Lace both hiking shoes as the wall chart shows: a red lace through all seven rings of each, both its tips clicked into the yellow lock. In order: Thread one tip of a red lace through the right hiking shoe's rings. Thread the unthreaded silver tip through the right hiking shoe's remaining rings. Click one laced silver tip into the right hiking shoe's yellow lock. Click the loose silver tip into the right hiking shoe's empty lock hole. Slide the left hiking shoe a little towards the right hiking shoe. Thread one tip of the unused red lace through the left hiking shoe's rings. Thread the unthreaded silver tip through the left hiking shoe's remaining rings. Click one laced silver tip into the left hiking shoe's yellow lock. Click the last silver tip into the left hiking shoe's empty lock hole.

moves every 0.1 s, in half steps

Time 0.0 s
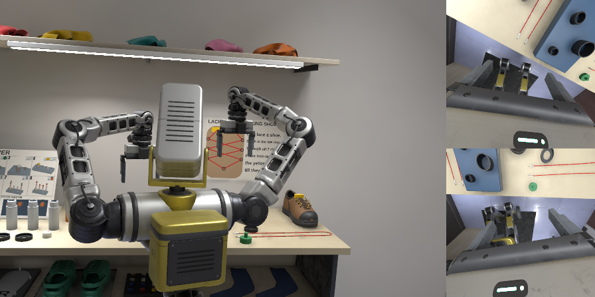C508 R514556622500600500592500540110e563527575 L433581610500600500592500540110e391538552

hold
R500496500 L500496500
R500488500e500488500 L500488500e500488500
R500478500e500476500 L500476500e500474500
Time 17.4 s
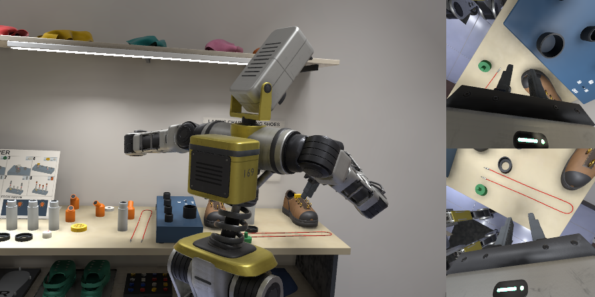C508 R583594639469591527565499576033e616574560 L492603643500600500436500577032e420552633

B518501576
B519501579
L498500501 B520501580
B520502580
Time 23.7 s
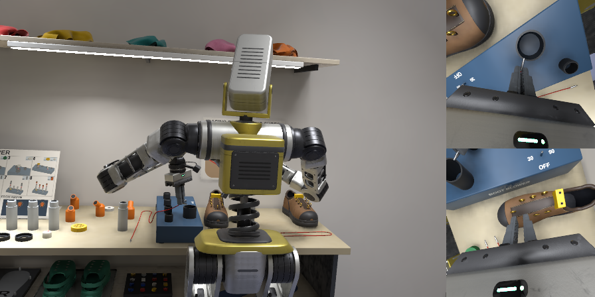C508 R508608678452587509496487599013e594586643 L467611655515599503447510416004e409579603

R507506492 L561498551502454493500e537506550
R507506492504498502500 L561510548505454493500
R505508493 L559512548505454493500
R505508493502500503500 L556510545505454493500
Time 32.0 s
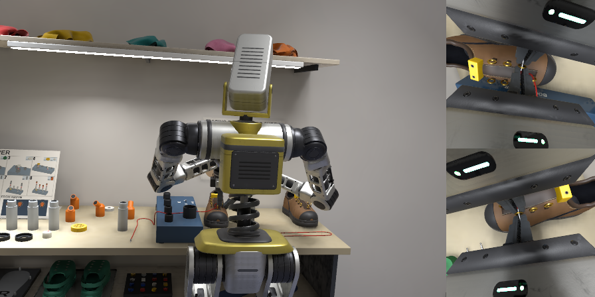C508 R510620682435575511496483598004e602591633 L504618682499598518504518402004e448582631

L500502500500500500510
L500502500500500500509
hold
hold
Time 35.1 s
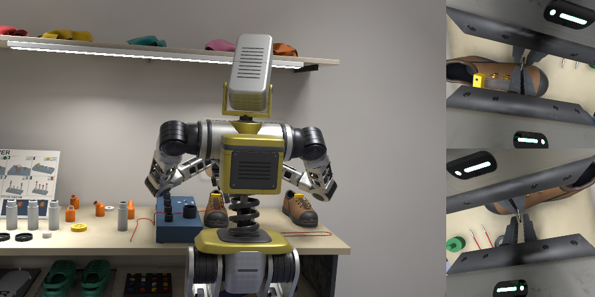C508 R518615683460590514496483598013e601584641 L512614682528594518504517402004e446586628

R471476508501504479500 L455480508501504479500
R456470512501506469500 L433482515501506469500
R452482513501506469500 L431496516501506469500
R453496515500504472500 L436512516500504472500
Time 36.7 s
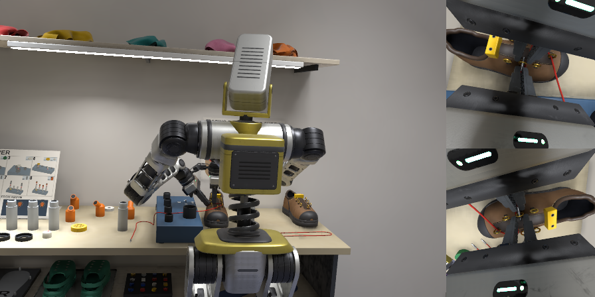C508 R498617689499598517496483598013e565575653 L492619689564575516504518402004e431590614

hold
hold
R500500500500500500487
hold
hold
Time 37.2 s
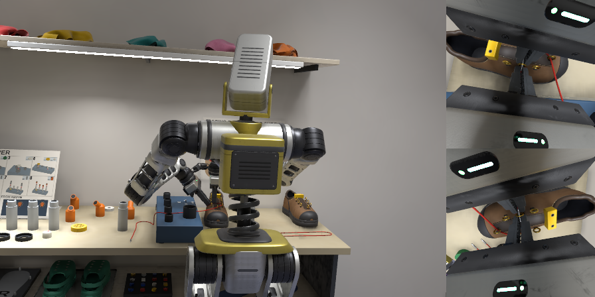C508 R498617689499598517496483598005e565575653 L492619689564575516504518402004e431590614

hold
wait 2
L500500500500500500510
L500500500500500500509
hold
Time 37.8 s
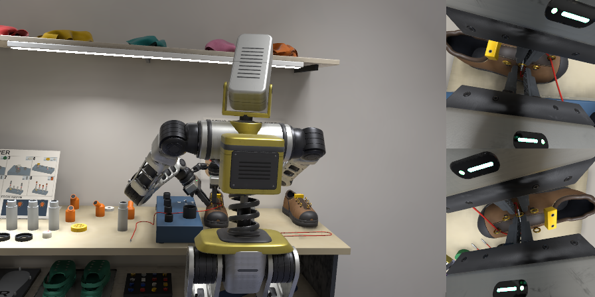C508 R498617689499598517496483598004e565575653 L492619689564575516504518402013e431590614

hold
R506498501500502497500 L500496500
R517492499501502492500 L500490500
R524486498501502489500 L500484500
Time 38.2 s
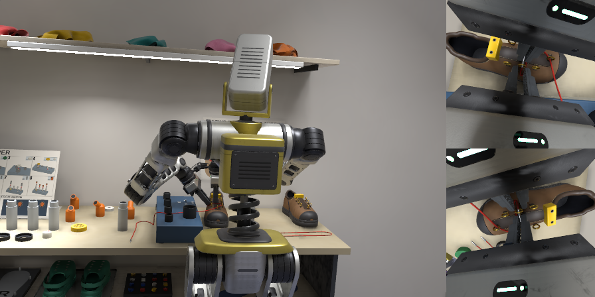C508 R500616689503598518496482598004e565574654 L492617689564575516504518402013e431590614

R526486500500502490500 L500482500
R524486498500502490500 L501482502
R524484498500502490500 L503482500
R520488499500500500500 L510484500500498503500
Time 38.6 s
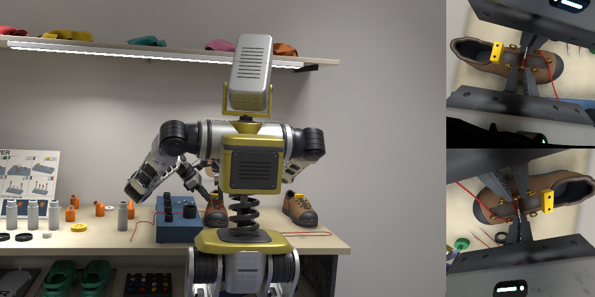C508 R506612688510598518496482598004e566572655 L492613689564575516504518402013e430589615

R510492503500498516500 L518490501500498510500
R504496502498496527500 L526492500500498516500
R502496503498494530500 L527492502498498517500
R502494503499496524500 L524496501498498514500
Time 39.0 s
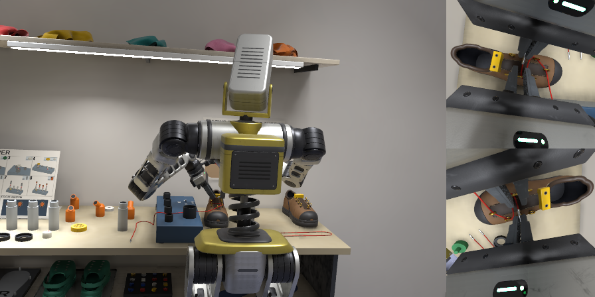C508 R507611689491598517496483598004e575575654 L498612689555582516504517402013e433587619

R501496502500498516500 L523500500499498508500
R498498501501498507500 L517502499
L507500499501500502500
R500500500
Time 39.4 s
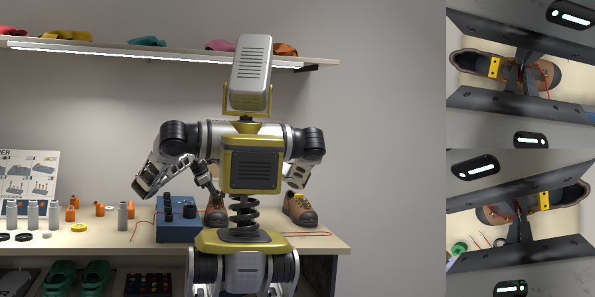C508 R507611689485597517496482598004e578577653 L501612689552584517504517402013e435587621

hold
hold
L500500500500500500487
hold
hold
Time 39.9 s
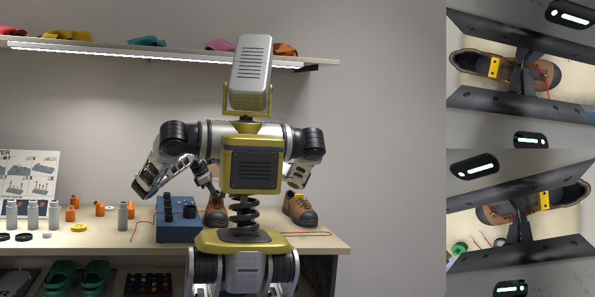C508 R507611689486598517496482598004e578577653 L501612689552584517504517402004e435587621

hold
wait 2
R500500500500500500510
R500500500500500500509
hold
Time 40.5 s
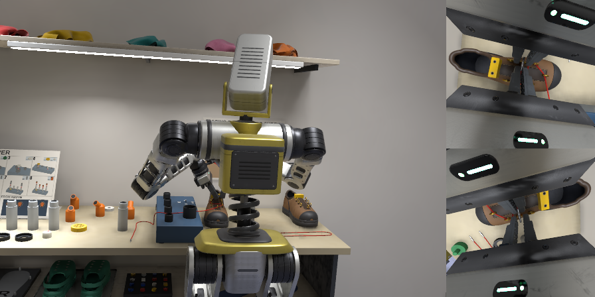C508 R507611689485597517496482598013e578577653 L501612689552584517504517402004e435587621

hold
R501502504499498508500 L498500504501498507500
R504506512499496524500 L493498511500496523500
R505510516499494534500 L491498515499494534500
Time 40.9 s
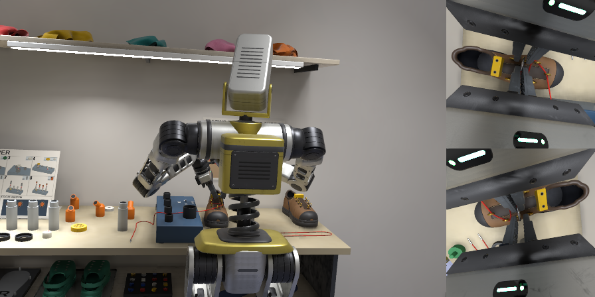C508 R507612691474595516496483598013e582578651 L500612690542589518504518402004e436585624

R507510518499494537500 L490498516499492537500
R505506519499494537500 L488496514499492537500
R505506519500494536500 L487494516500494538500
R505508516500494536500 L488496514499494537500
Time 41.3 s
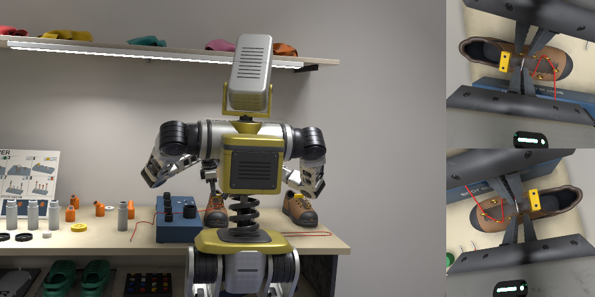C508 R508613694451586513496483598013e591584645 L497611693518597518504518402004e442578632

R503508513499494534500 L492500512499494534500
R500514510500496526500 L496506508500496526500
R498522507500498513500 L504516505500498513500
R497520502 L507518502
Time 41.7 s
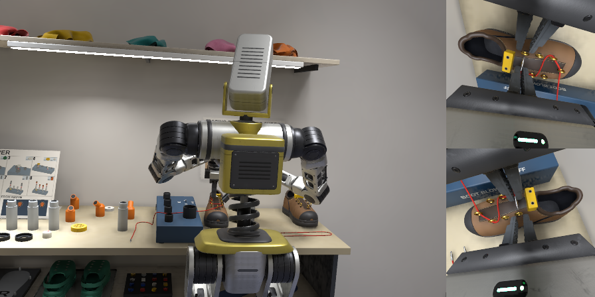C508 R508617697435575511496483598013e594588641 L497613695498598518504518402004e448575636

R497510500
L506504501
L516504500
L521508501
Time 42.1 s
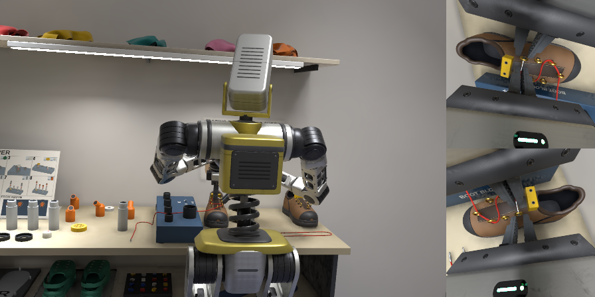C508 R508618697435575511496483598013e594588640 L499614696499598518504518402004e449575636

L522508503
L520506502
hold
hold
hold
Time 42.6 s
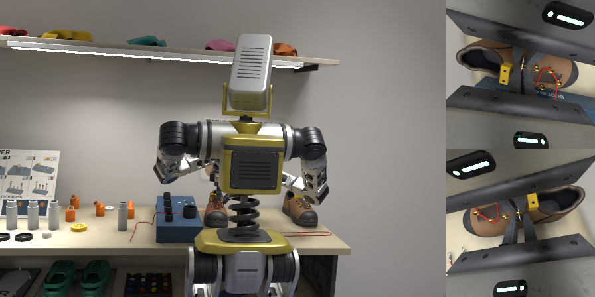C508 R508618697435575511496483598013e594588640 L502615696499598518504518402004e452575637

R500500500500500500487
hold
hold
hold
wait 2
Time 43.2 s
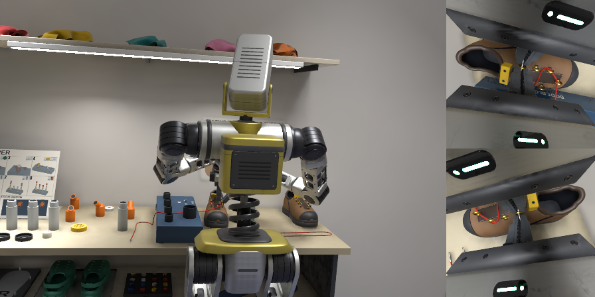C508 R508618697435575511496483598004e594588640 L502615696499598518504518402004e452575637

L500500500500500500510
L500500500500500500509
hold
hold
R506502501 L500496500
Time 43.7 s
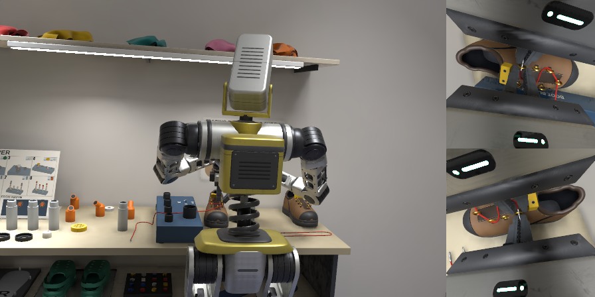C508 R508618697435575511496483598004e594588640 L502615696499598518504518402013e452575637

R514504502 L500490500
R522508503 L500484500
R525508503 L500482500
R525508503 L500482500
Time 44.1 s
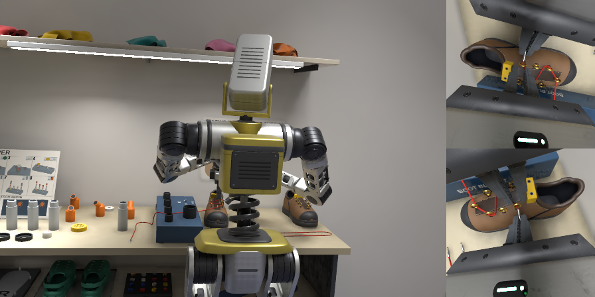C508 R512619697435575511496483598004e597588639 L502612696499598518504518402013e452574637

R524508501 L503484500
R533498507499498493500 L503484495496500495500
R551476516495494481500 L500484487494500487500
R563466521494490474500 L496486483494502479500
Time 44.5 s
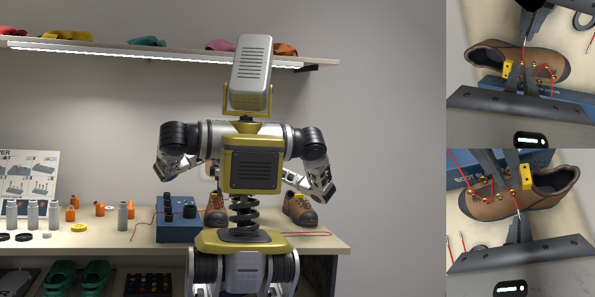C508 R521618699440580509493484599004e600585641 L503609695504599516504516401013e451574637

R564472523493488472500 L495488481491502476500
R567492523493490472500 L496486483491502476500
R568514525497492474500 L496484483493502478500
R568532525498492476500 L497486480490502478500
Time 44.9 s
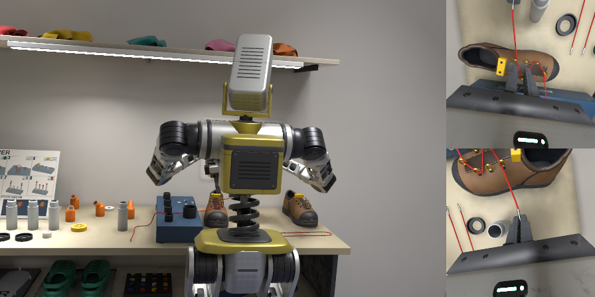C508 R535616704457590501483490598004e602577647 L502605690522597510505509401013e445577634

R570540523498492476500 L497486480490502478500
R568544525498492476500 L498484481493502478500
R564544523497490477500 L496484483493502478500
R551552518498490476500 L498488484493502482500
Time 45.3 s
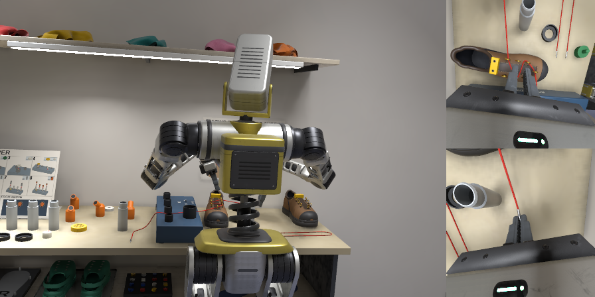C508 R549624709472596498476495597004e601574649 L501602687536593504504503400013e441580631

R536568513500492477500
R522566508501494482500 L502500499498500497500
R510546503
R501524502 L500500500500500500500
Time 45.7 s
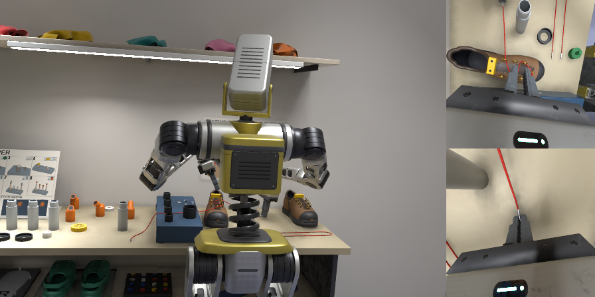C508 R556638712487599496470500595004e596575650 L501601685543591501504500400013e441580630

hold
R500500500500500500516
R500500500
hold
